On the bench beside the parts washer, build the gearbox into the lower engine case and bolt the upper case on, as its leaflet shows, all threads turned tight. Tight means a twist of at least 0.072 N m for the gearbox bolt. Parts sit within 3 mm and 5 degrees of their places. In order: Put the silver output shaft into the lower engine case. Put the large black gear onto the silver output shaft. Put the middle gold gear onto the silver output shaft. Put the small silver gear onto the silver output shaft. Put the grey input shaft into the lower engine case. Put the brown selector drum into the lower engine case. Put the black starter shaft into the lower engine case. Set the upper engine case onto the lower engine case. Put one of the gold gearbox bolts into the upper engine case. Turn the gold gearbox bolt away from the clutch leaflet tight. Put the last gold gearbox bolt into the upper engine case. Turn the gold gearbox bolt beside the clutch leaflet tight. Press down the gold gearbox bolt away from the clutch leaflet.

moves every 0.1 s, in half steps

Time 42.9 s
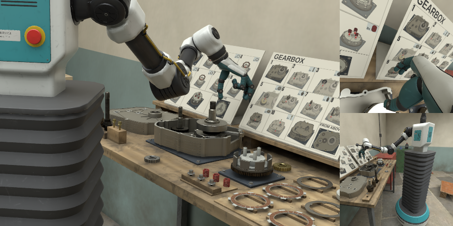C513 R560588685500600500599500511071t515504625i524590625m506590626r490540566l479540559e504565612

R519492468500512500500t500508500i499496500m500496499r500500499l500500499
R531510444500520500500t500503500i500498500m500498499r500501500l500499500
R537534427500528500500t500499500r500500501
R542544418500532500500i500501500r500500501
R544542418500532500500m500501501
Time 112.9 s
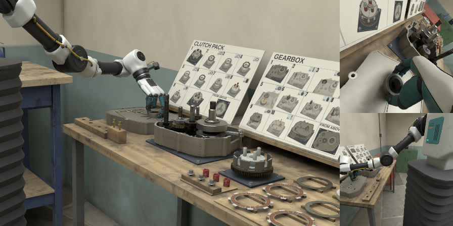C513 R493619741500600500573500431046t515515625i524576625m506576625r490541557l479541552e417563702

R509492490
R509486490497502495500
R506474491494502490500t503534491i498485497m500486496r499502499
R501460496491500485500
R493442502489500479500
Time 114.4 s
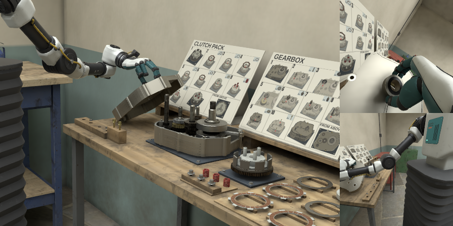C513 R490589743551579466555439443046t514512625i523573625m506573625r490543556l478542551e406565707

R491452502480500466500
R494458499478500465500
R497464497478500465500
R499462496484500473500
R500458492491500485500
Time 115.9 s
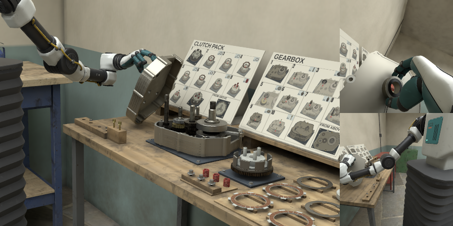C513 R491576742572550452531415458046t513508624i523569624m506570624r490543556l478542551e408565706

hold
hold
R496476493
R500462484
R507450471502500500500
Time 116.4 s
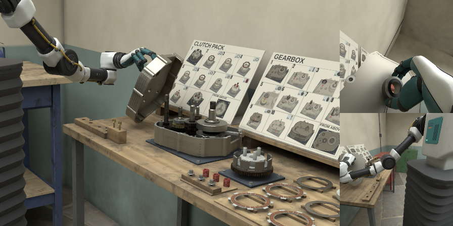C513 R491574741572550452531415458046t513508624i523568624m506569624r490543556l478542551e408566705

R512446462
R517442451
R519438441
R523438436500502498500
R523442434
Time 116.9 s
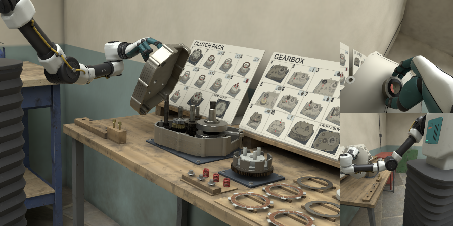C513 R496564729572551452532415458046t513508624i523568624m506569624r490543556l478542551e412572694

R526444432
R526446432
R524448430500502500500
R525450428
R525452428
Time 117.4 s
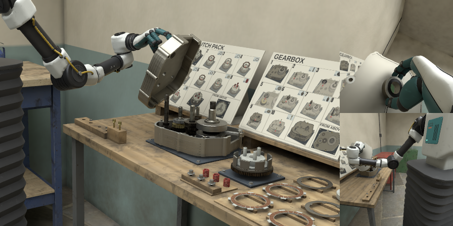C513 R505553710571550451531415458046t513508624i523568624m506569624r490543556l478542551e420574681

R526454432
R522458438500502498500
R518462445
R511468457
R506472470
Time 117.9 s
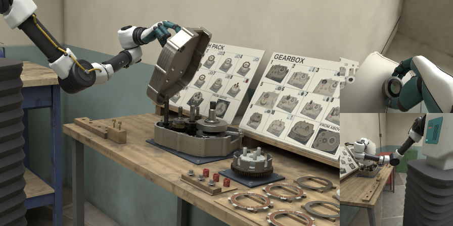C513 R512546696572550451530415458046t513508624i523568624m506569624r490543556l478542551e428572667

R500478485
hold
hold
R494488500
hold
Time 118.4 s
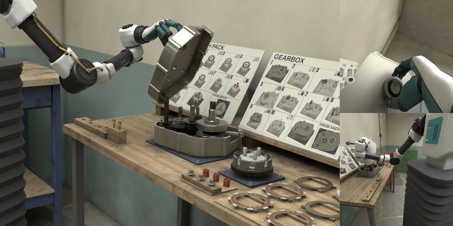C513 R514545693571550451530415458046t513508624i523568624m506569624r490543556l478542551e430572666

R500490494501500502500
R509496488503500505500
R519500482506500508500
R524504479506500508500
R526504478508500510500
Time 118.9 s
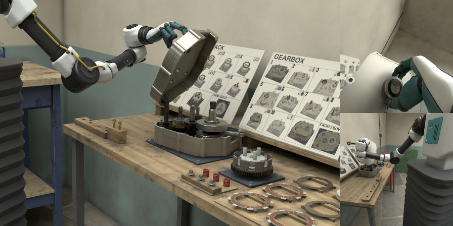C513 R518547690569554452533417455046t513508624i523568624m506569624r490543556l478542551e432570663

R524506479509500513500
R522504479511500513500
R522506479511500515500
R522506479512500516500
R521508481512500518500
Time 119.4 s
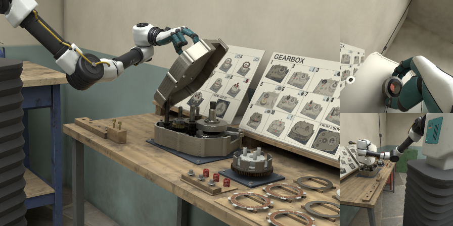C513 R526553684562566457543426449046t513508624i523568624m506569624r490543556l478542551e436566660

R521508481512500518500
R521510481514500518500
R521510481514500518500
R521508481514500518500
R521510481514500518500
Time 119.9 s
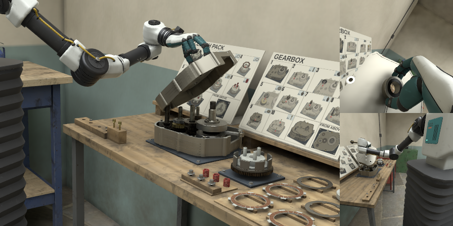C513 R533559680551578464553438442046t513508624i523569624m506570624r490543556l478542551e440562657

R522512479515500520500
R521514481515500520500
R520514480515500522500
R517516482517500523500
R515518483517500523500
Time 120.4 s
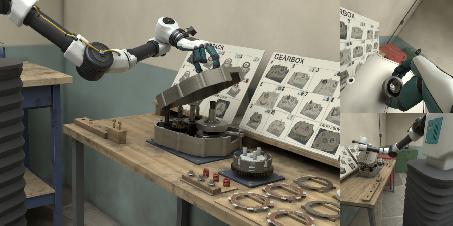C513 R539567675536590474562456435046t513509624i523570625m506570624r490543556l478542551e444557655

R512522485517500523500
R512522487517500523500
R509522490517500521500
R504522493517500521500
R501512494512500516500t504536492i499487497m500487496
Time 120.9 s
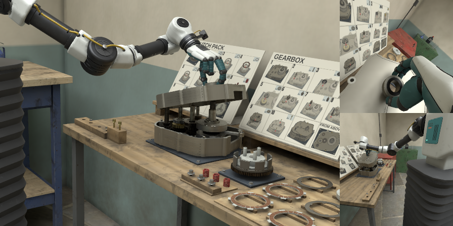C513 R542577673518597487568478431046t514511624i524571625m506572624r490543556l478542551e447553656

R497498495
R494488499
hold
hold
hold
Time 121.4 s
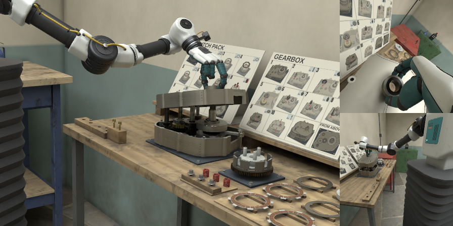C513 R543578672515598489569481430046t515511625i524572625m506572625r490543556l478542551e447552656

hold
R496494499507496504500
R496502501513494505500
R494506499513496505500t501535492i498486496
R494506499509498504500
R494506499505498503500
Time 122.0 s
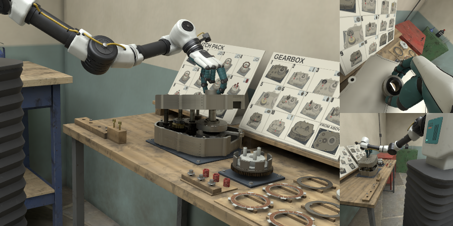C513 R543582673512599496571488431046t515511625i524572625m506573625r490543556l478542551e448552653

R494506500
R494500500
hold
hold
hold
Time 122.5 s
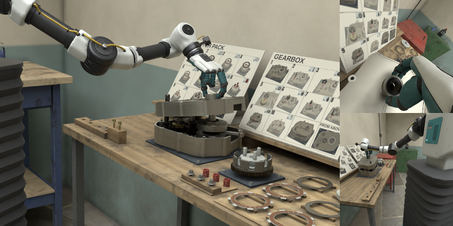C513 R543585673511599496572489431046t514511625i524572625m506573625r490543556l478542551e447553653

hold
R495494497504500501500
R495502497
R495508497
R494508499
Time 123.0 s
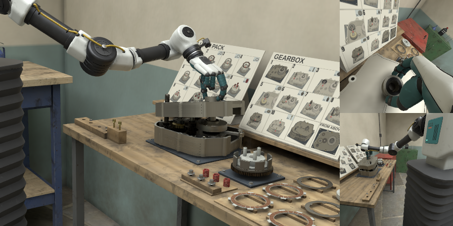C513 R543587673511599497572490431046t515512625i524572625m506573625r490543556l478542551e447553653

R494500499
hold
hold
hold
hold
